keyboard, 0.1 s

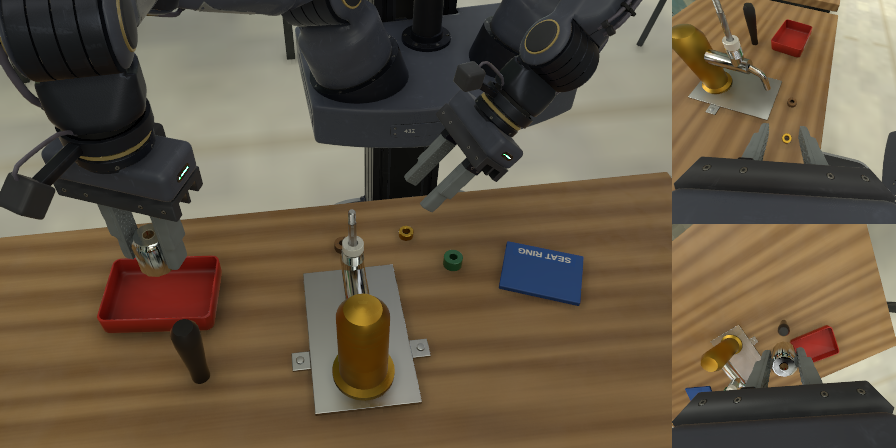R -183 430 379, 0 100 0, -95 0 31, 35. L 92 562 585, -66 72 -22, -31 0 95, 42. Camera 658, -3 73 68, 100 4 0

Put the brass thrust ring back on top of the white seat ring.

R> x10 L> d1 f7 w1
